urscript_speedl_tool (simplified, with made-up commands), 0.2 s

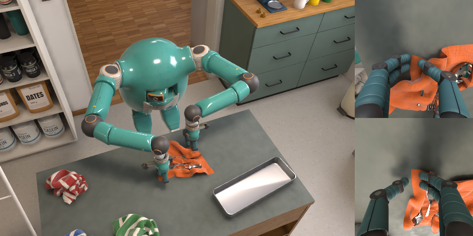R -72 1216 715, 1 100 1, -33 -1 95, 21, tips 0 -19 146, 12 18 147, -12 18 147. L 59 1217 881, 1 100 1, 32 1 -95, 16, tips 0 17 146, 12 -16 147, -12 -16 147. Base. Camera 2101, -1 76 66, 100 1 0

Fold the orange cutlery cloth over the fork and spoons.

right: speedl(in_tool([-0.004, 0.003, 0.027, 0.00, 0.00, 0.00]), a=5)
right: rq_move(214)
right: set_thumb([0.000, 0.000, 0.000])
right: set_index([0.000, 0.000, 0.000])
right: set_middle([0.000, 0.000, 0.000])
left: speedl(in_tool([-0.001, 0.001, 0.023, 0.00, 0.00, 0.00]), a=5)
left: rq_move(223)
left: set_thumb([0.000, 0.000, 0.000])
left: set_index([0.000, 0.000, 0.000])
left: set_middle([0.000, 0.000, 0.000])
set_base([0.000, 0.000, 0.00])
